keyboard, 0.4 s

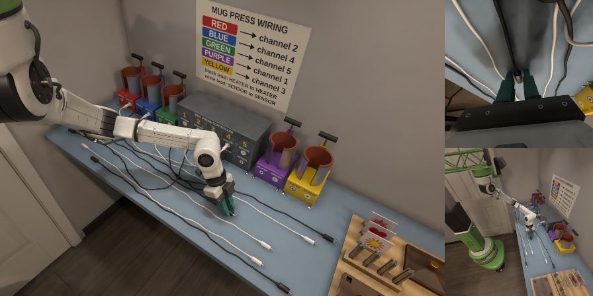R 73 719 462, 35 91 -24, 56 0 83, 22. Base. Camera 736, 5 69 72, 100 -8 0

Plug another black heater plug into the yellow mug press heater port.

> s1 x22
